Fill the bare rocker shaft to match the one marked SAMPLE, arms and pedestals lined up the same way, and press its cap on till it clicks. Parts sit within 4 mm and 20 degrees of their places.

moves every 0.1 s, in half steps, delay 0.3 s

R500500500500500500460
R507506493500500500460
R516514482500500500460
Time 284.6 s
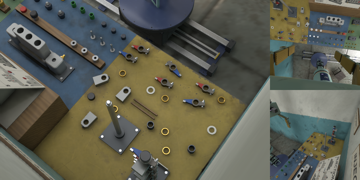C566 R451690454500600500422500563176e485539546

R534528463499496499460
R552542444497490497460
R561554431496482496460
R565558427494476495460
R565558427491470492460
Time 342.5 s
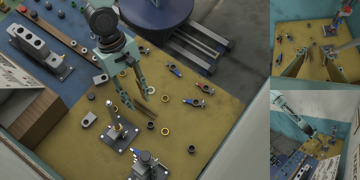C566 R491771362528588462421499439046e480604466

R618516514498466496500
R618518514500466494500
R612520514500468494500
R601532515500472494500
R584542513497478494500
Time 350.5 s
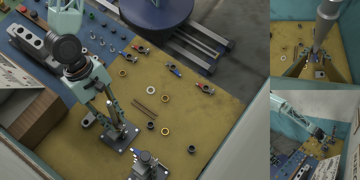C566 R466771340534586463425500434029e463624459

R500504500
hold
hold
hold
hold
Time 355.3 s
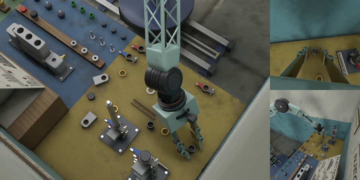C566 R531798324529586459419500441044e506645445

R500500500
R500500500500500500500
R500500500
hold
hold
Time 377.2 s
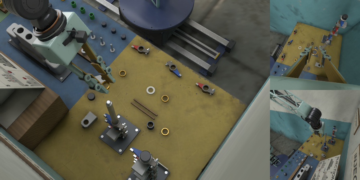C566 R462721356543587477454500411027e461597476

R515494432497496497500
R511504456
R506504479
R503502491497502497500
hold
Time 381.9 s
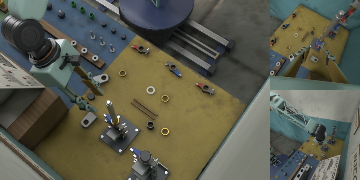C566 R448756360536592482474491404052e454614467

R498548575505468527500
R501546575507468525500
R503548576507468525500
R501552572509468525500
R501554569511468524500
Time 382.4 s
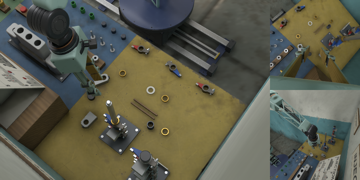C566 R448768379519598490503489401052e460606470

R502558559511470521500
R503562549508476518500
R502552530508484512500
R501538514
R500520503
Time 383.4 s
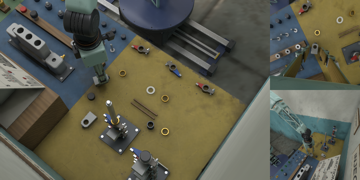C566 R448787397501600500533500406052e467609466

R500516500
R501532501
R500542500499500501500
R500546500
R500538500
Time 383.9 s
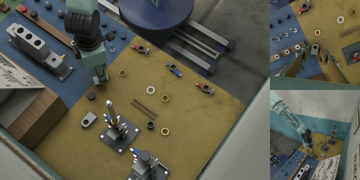C566 R448790397501600500533500405052e467611465

R500528500
R500518500
hold
hold
hold
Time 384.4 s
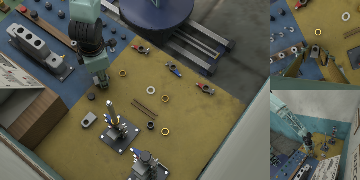C566 R448799397500600500533500406052e466617462

R500500500500500500477
hold
hold
hold
hold
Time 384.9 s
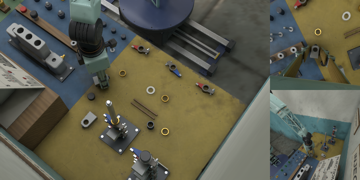C566 R448799397500600500533500406045e466617462

hold
R500500500500500500492
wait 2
R500480500
R501458499
R503422491500498500500
R506402481500492500500
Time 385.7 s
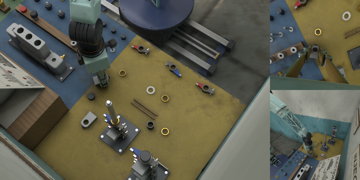C566 R448797397500600499533500406036e466616462

R510390466503486500500
R514392450503480500500
R515398440503478500500
R518398437501476499500
R519398438500478500500
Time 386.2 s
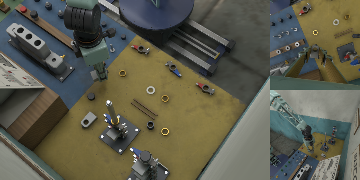C566 R450774391500600499541499409036e471603469

R518400437500478500500
R518400437500478500500
R518400437499476499500
R518400437499476499500
R518398440499478499500
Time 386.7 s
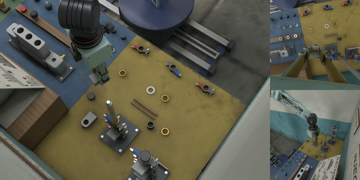C566 R455748375500600500558501419036e476598471

R518400437500478500500
R518404437500478500500
R519416433499480501500
R519432433497486500500
R516460444499492499500
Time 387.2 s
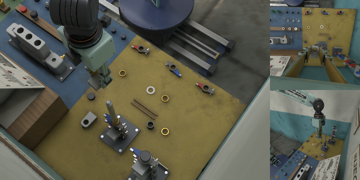C566 R459722360500600501574500432036e480600469

R511486459499496499500
R505500477
hold
hold
hold
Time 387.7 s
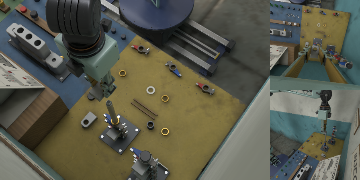C566 R463712348500600501578500438036e482610462

R503502491
R506502481
R509504467501500501500
R510506460
R509516464
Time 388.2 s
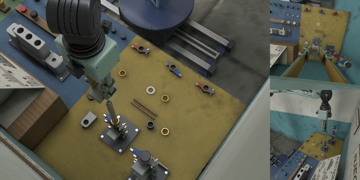C566 R463712346500600499578499438036e482611462

R508524477500500500500
R505530488
R501532496
R500536500
R500544500
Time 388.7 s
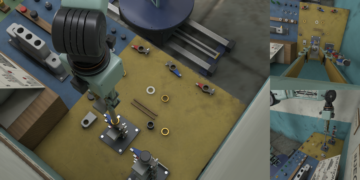C566 R465717339500600501578501438036e483624455

R500560500
R500580500
R500594500
R500598500
R500592500
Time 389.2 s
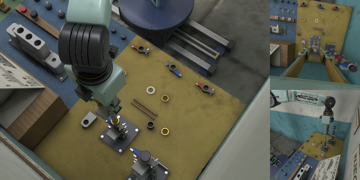C566 R465733339500600501578501438036e482627453

R500584500
R500566500
R500552500
R500534500
R500520500499500499514
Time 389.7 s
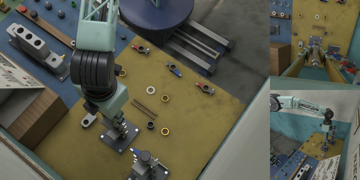C566 R465755339500600501578500438036e482636450

R500506500
hold
hold
R500500500
hold
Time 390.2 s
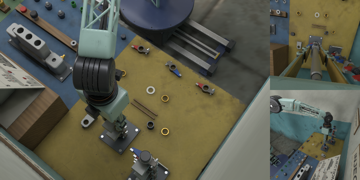C566 R465759339501600500578500438050e481637450

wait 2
R510494512
R522488526
R540476548
R556474557501504501494
R576480541501514501500
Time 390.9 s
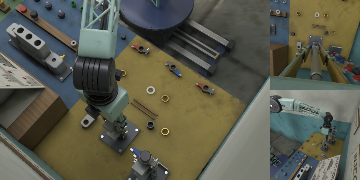C566 R466758340501600500578500438050e483633451

R590492512501524501500
R596520488503530500500
R593542477503530500500
R583562473501530499500
R576576475501532499500
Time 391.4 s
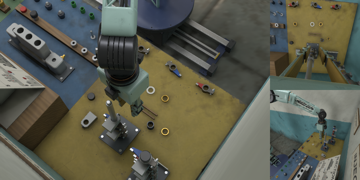C566 R484754349500600499570500429044e494620455

R564584478499532499500
R557588480499530499500
R542586487496526499500
R528578491496522499500
R515558495
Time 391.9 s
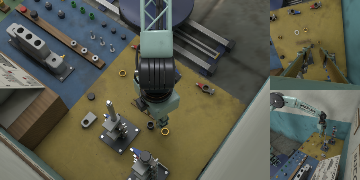C566 R505774342499600502545502411044e505639447

R504536496499506499500
R500516500499502499500
hold
hold
hold
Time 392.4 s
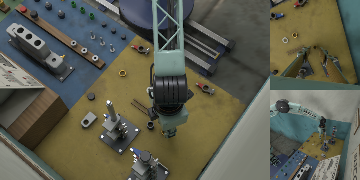C566 R509787341500600501535501406044e507648445

R499508499
R499516499
R500532497
R501542499
R500546500
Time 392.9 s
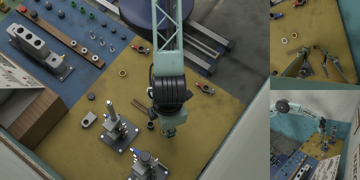C566 R509788341500600500535500407044e507648444

R500540500
R500526500497500500500
R500518500
R500508500
hold
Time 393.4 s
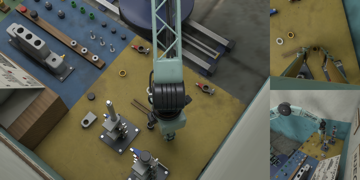C566 R509798341500600501535501407044e507655443

hold
R500500500500500500473
R500500500
hold
hold
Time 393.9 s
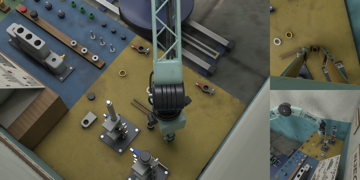C566 R509799341500600500535500407044e507655443

hold
hold
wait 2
R500484500
R500462500
R494428500
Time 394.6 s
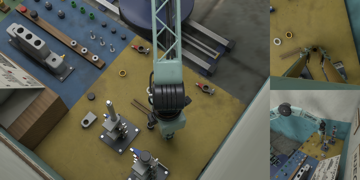C566 R509799341500600500535500407027e507655443

R489406500
R476392499
R465392500
R457394499
R455394499
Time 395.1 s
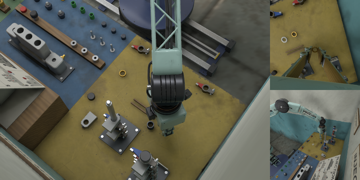C566 R505779341500600498536499407027e506642446

R453394497
R452398499
R455398499
R455398499
R452396499
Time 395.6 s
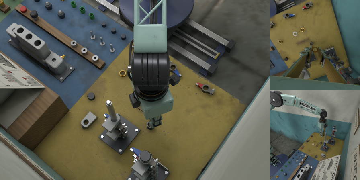C566 R494752340500600499535499407027e499628452

R455398499
R455396499
R452400499
R446414499
R445432498
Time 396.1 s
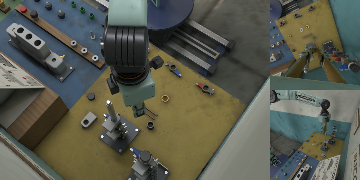C566 R482725340500600499536499407027e493619456

R452462499
R463486498
R482500499
hold
hold
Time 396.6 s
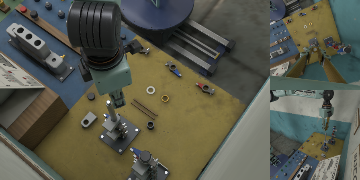C566 R471713340501600500535499406027e486618457

hold
R489504500
R479506499
R476516499
R482524499
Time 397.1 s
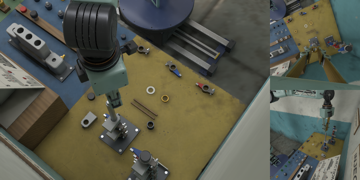C566 R470713340500600500535500407027e486619457

R489532500
R497536500500500500500
R500542500
R501552499
R500574500
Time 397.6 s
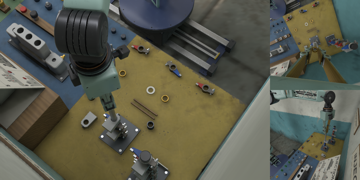C566 R466719340500600500535500407027e483622456

R500592500
R500598500
R500594500
R500576500
R500562500
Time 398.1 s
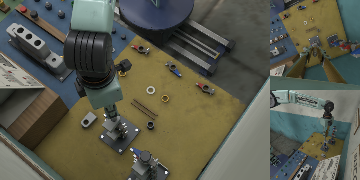C566 R466739340500600501536501407027e483628453

R500540500
R500524500499500499515
hold
R500502500
hold
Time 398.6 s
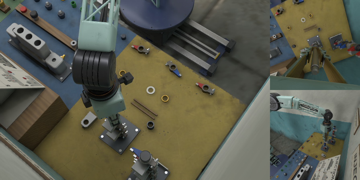C566 R466753340501600500535500407028e482633451

hold
hold
hold
R516494507
R534488513
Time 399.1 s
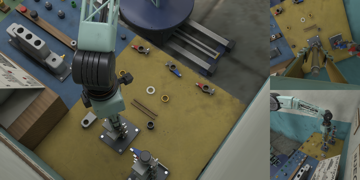C566 R466754340501600500536500407042e482633451

R563478529
R577478544500504503504
R565494571501512501500
R542514593500522500500
R516532606501528499500
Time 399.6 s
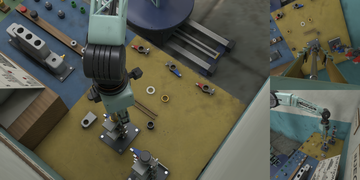C566 R477751345500600499535499406042e488622455

R510536610503532497500
R509538607504532498500
R507540607504532498500
R508538609504532498500
R507538607504532498500
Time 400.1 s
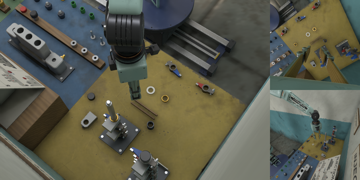C566 R483758371500600498511498401046e492602466

R507538607506532500500
R508538606506532500500
R508540606506532500500
R508540606504532498500
R508540609504530498500
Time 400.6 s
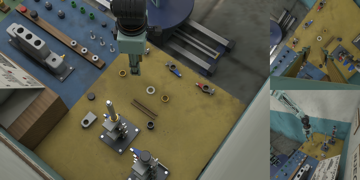C566 R485769401500600498480498402046e492591474

R508544603504530498500
R507550589506526500500
R504556569504520501500
R502550542
R501536520503504500500
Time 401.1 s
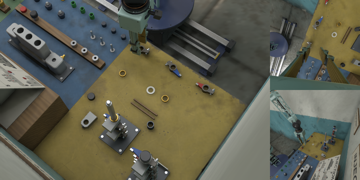C566 R487780426500600498455499411046e492588476

R500520506
hold
hold
hold
R501508499
